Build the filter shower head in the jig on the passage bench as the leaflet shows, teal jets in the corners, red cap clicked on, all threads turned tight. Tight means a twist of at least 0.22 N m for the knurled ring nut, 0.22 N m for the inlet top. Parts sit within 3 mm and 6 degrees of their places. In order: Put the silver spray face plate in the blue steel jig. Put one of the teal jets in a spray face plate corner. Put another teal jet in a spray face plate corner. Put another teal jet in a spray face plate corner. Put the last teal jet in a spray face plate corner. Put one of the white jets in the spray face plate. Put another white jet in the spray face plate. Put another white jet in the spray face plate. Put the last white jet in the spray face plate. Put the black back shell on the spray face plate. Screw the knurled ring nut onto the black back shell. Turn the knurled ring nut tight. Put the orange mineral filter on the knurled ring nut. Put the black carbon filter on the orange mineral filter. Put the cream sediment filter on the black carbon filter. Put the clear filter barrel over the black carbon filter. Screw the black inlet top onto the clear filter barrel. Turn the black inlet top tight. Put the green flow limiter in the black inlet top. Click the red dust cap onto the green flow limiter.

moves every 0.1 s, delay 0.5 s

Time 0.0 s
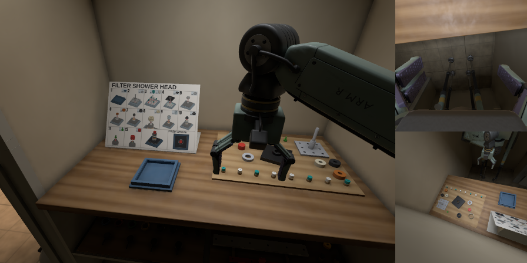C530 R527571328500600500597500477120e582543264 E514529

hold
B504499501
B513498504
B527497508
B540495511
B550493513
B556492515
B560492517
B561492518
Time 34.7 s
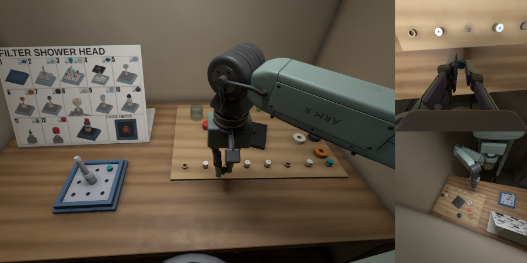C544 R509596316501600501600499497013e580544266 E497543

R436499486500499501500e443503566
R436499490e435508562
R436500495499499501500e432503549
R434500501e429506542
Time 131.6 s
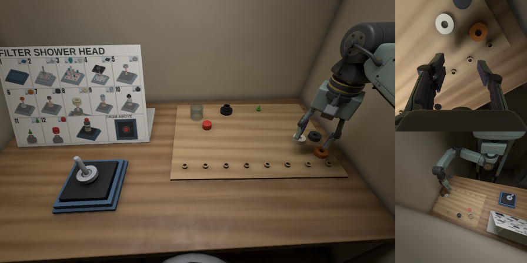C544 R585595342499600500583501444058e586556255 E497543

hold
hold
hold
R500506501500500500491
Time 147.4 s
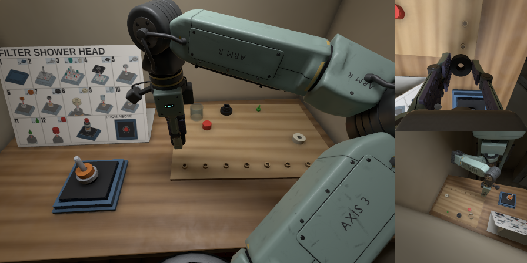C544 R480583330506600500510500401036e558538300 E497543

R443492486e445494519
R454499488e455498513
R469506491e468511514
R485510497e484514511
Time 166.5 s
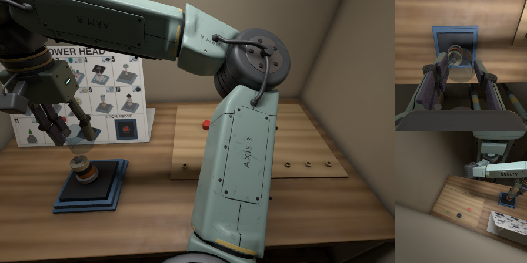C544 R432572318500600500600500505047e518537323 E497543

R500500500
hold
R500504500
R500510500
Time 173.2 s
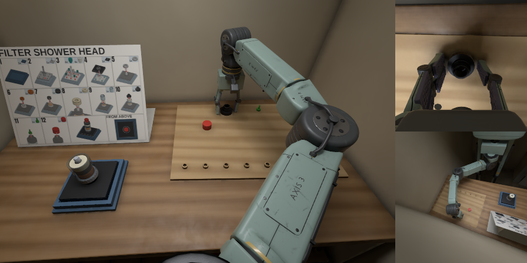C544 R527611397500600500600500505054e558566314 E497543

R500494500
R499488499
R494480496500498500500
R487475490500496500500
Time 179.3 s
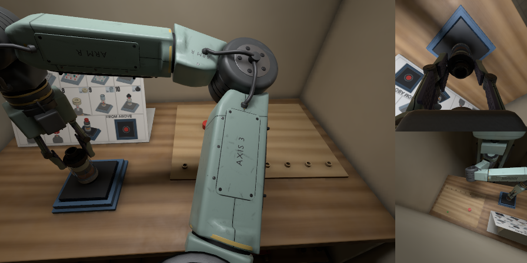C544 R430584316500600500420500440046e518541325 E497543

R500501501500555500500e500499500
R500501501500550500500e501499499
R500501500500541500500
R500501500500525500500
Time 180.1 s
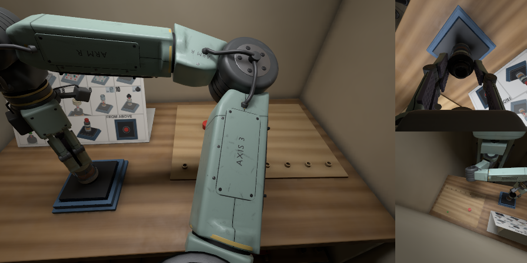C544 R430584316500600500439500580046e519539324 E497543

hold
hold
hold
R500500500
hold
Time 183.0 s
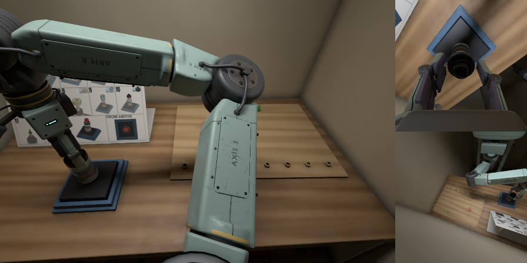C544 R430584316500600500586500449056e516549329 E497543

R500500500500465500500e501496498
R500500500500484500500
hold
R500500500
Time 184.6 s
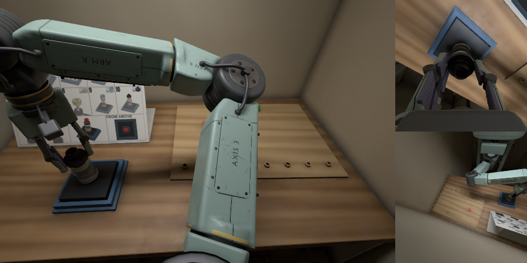C544 R430584316500600500576500565046e516549328 E497543

R500500500500555500500e499500500
R500500500500556500500e499500500
R500500500500556500500e500498499
R500500500500556500500e499502501
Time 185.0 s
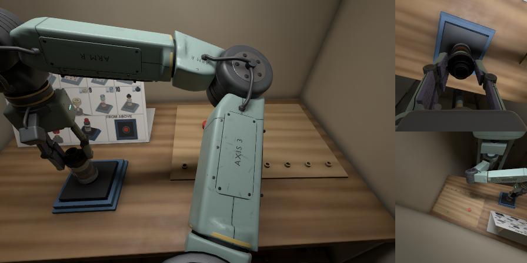C544 R430584316500600500597500525046e518544326 E497543

R500500500500556500500e499502501
R499500500500557500500e499499500
R499500500500557500500e500499500
R500500500500556500500e500499499
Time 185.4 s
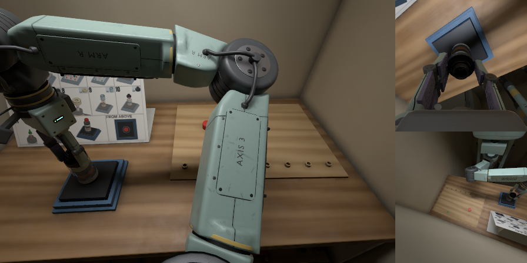C544 R430585316500600500577500437046e519541325 E497543

R500500500500556500500e500500500
R500500500500557500500e499504502
R500500500500556500500e500499499
R500500501500557500500e500498499
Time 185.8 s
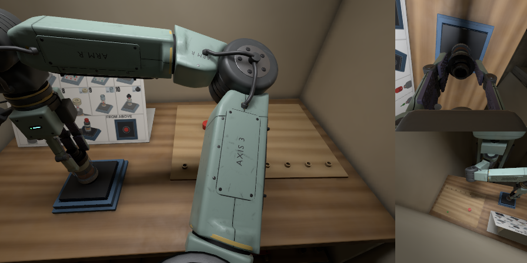C544 R430585316500600500504500400046e518541325 E497543

R500500501500557500500e500501501
R500500500500556500500e500501501
R500500500501557500500e500500500
R500500500501556500500e500500500
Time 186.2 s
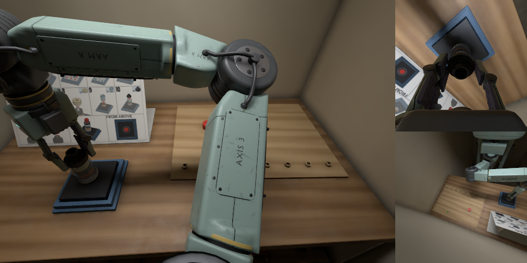C544 R430585316500600500437500423046e518541325 E497543

R500500501500556500500e501497498
R500500500500554500500e501498499
R500500500500547500500e501497498
R500500500500534500500
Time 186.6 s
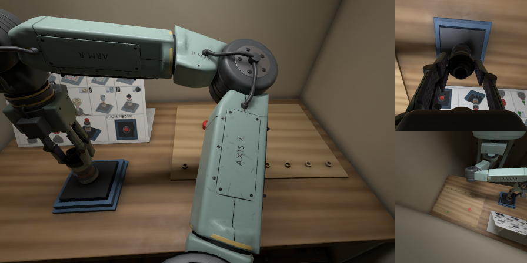C544 R430585316500600500400500508046e518541325 E497543

R500500500500516500500
hold
hold
R500500500500499500510
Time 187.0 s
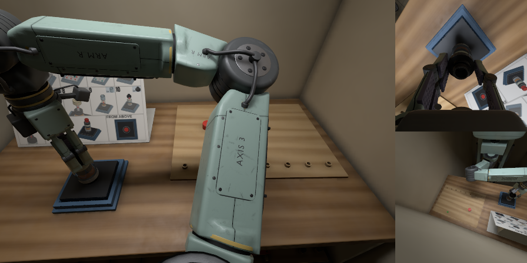C544 R430585316500600500435500576046e518540324 E497543

hold
R500500500500500500500
hold
R500500500500498500500
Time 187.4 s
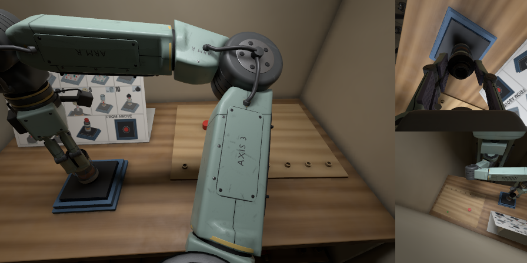C544 R430585316500600500446500584046e519538323 E497543

R500500500500484500500
R500500500500467500500e496518510
R500500500500455500500
R500500500500448500500
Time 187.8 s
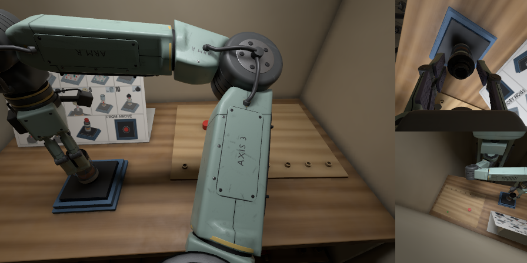C544 R430585316500600500446500584056e519538323 E497543

R500500500500444500500
R500501500500444500500e496511505
R499500500500445500500e500497499
R500500500500445500500e500497499
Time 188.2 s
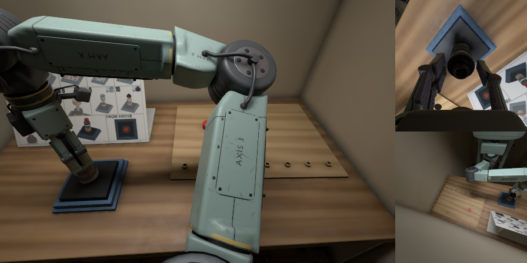C544 R430585316500600500416500554056e517544326 E497543

R500500500500443500500e500500500
R500500500500444500500e500500500
R500500500500443500500e499502501
R500500500500444500500e500500500
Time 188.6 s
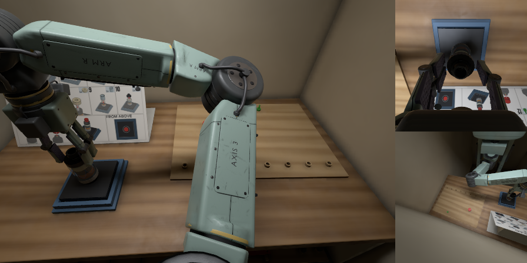C544 R430585316500600500403500474056e516549329 E497543

R500500500500445500500e501498499
R500500500500444500500e501498499
R500500500500443500500e501498499
R500500500500444500500e499502501
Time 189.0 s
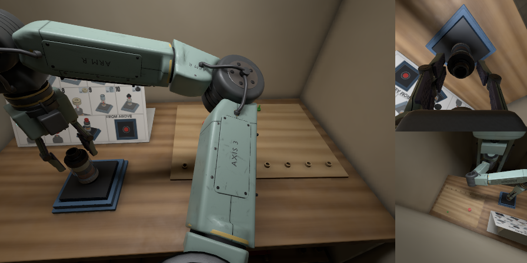C544 R430585316500600500456500410056e516550329 E497543

R500500500500443500500e500500500
R500500500500443500500e499502501
R501500500500444500500e500501500
R500500500500443500500e500500500
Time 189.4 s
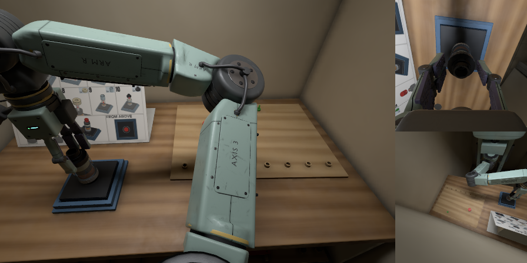C544 R430585316500600500537500407056e516549329 E497543

R500500500500445500500e499500500
R500500500500445500500e500497499
R500500500500448500500e499502501
R500500500500457500500e500497499
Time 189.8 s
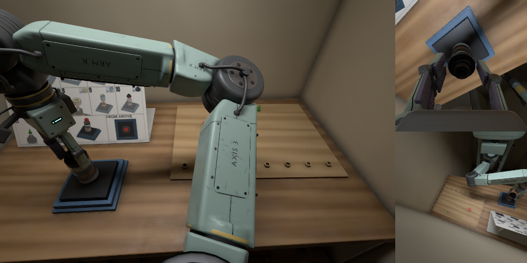C544 R430585316500600500594500467056e516550329 E497543

R500500500500474500500e502493497
hold
R500500500500498500500
hold
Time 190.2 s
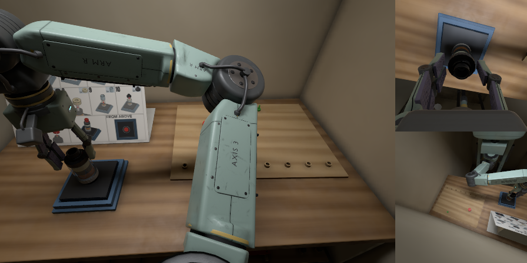C544 R430585316500600500589500546056e516550329 E497543

hold
R500500499500501500481
hold
R500500500
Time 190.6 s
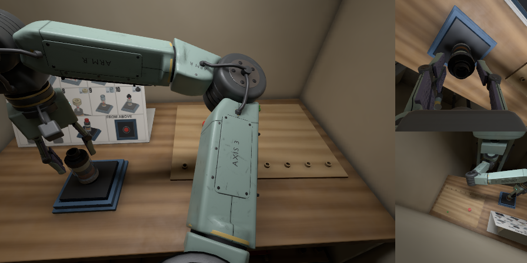C544 R430585316500600500576500565056e516548328 E497543

hold
hold
hold
R500500500500502500500
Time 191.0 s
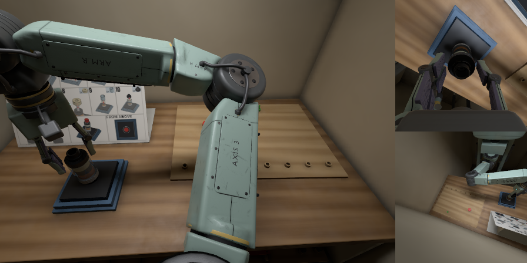C544 R430585316500600500576500565052e516548328 E497543

R500500500500516500500
R500500500500533500500
R500500500500546500500
R500500500500553500500e504485492
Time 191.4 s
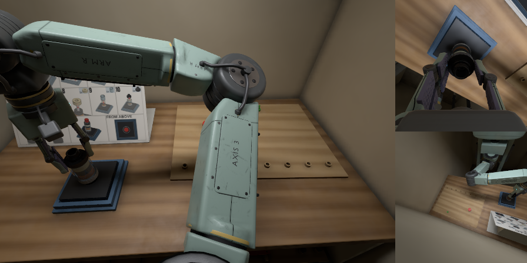C544 R430585316500600500576500565046e516548328 E497543

R500500500500556500500e502494496
R500500500500556500500e500498499
R500500500500557500500e500500500
R500500500500557500500e500498499
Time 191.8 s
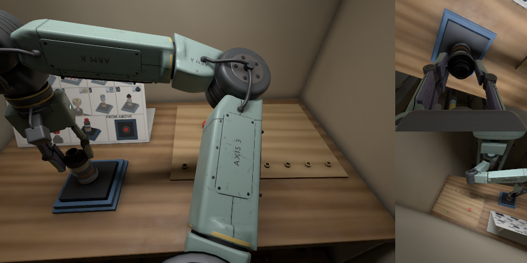C544 R430585316500600500596500528046e518543326 E497543

R500500500500557500500e500500500
R500500500500557500500e498503502
R500500500500556500500e499498499
R500500500500557500500e499498499
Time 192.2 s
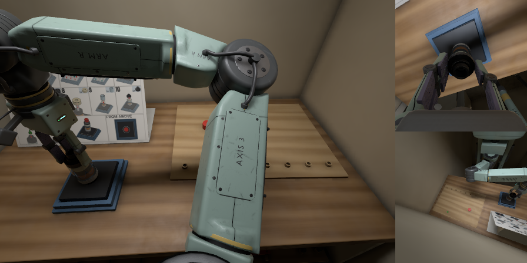C544 R430585316500600500585500448046e518541325 E497543

R500500500500556500500e499502501
R500500500500557500500e499502501
R500500500500557500500e499502501
R500500500500556500500e499500500
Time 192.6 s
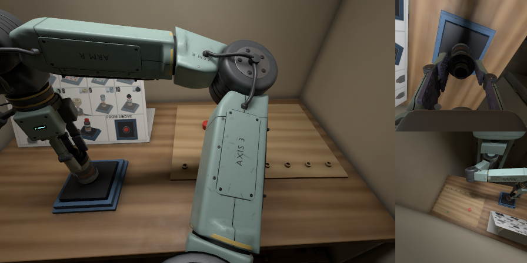C544 R430585316500600500517500401046e519541325 E497543

R500500501500557500500e500497498
R500500501500556500500e499500500
R500500500500557500500e499499500
R499500500500556500500e500497499
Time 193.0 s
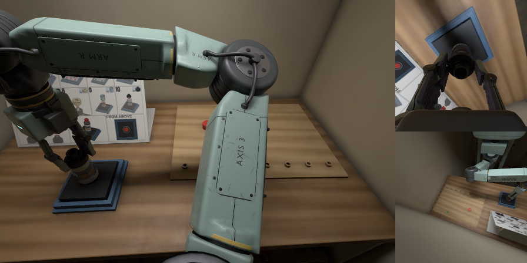C544 R430585316500600500438500422046e519542325 E497543

R500500500500557500500e499502501
R500500500500557500500e500497498
R500500500500551500500e499499499
R500500500500543500500e500497498
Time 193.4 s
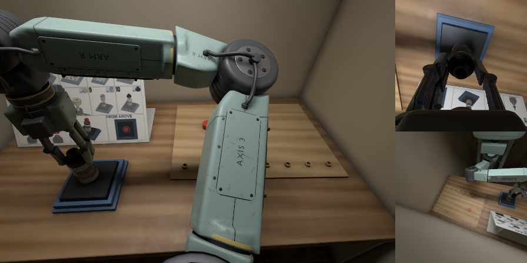C544 R430585316500600500400500494046e519541325 E497543

R499500500500527500500
R500500500500510500500
R500500501500502500500
hold
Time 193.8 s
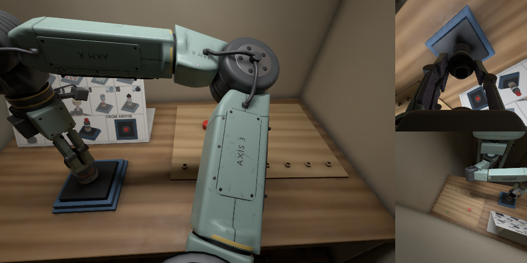C544 R430585316500600500427500569046e519541324 E497543

R500500500500500500510
hold
hold
hold
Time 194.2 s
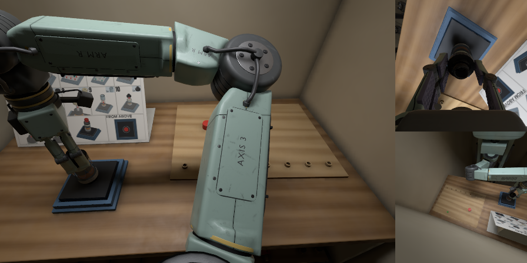C544 R430585316500600500446500584046e519539324 E497543

R500500500500498500500
R500500500500484500500
R500500500500467500500
R500500500500454500500e493523513
R500500500500448500500
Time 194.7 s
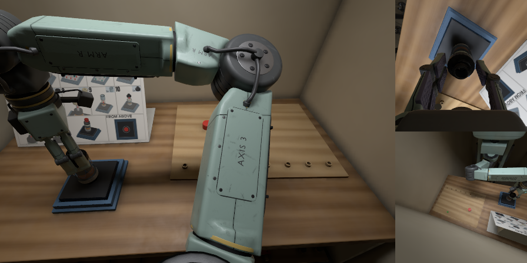C544 R430585316500600500446500584056e519539323 E497543

R499500500500445500500e494515507
R500501500500445500500e496508503
R500500500500444500500e499500500
R500500500500443500500e499501501
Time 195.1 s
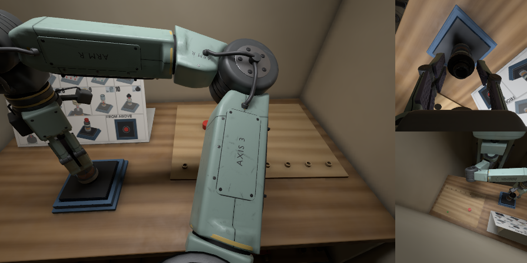C544 R430585316500600500421500562056e518545327 E497543

R500500500500443500500e499500500
R500500500500443500500e500500500
R500500500500444500500e500500500
R500500500500444500500e501497499
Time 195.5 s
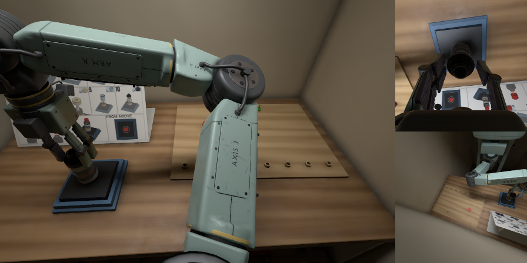C544 R430585316500600500401500484056e516549329 E497543

R500500500500444500500e501500500
R500500500500443500500e500500500
R500500500500443500500e501498499
R500500500500443500500e500502501
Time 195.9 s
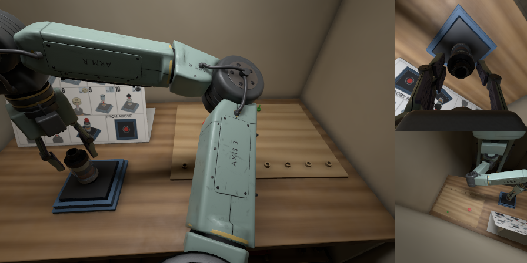C544 R430585316500600500446500416056e516550329 E497543

R500500500500445500500e500500500
R500500500500445500500e500502501
R501500500500444500500e500501500
R500500500500443500500e500500500
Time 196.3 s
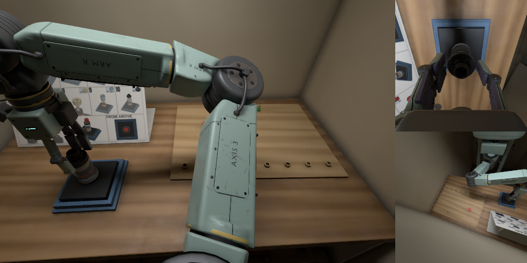C544 R430585316500600500528500404056e516549329 E497543

R500500500500443500500e500500500
R500500500500443500500e501495498
R500500500500450500500
R500499500500457500500e500498499
